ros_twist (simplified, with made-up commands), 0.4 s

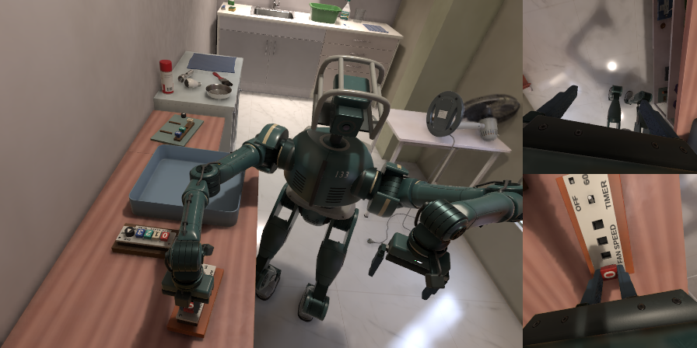R 621 -165 876, 0 0 -100, -27 96 0, 26. L 418 270 1045, 0 0 -100, 0 -100 0, 110. Base. Camera 932 85 1630, -74 -27 -62, -42 90 12

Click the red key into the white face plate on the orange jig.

right_twist: {linear: {x: 0.000, y: 0.001, z: -0.036}, angular: {x: 0.00, y: 0.00, z: 0.00}}
right_gripper: {position: 0.016}
left_twist: {linear: {x: 0.000, y: 0.000, z: 0.000}, angular: {x: 0.00, y: 0.00, z: 0.00}}
left_gripper: {position: 0.110}
cmd_vel: {linear: {x: 0.000, y: 0.000}, angular: {z: 0.000}}
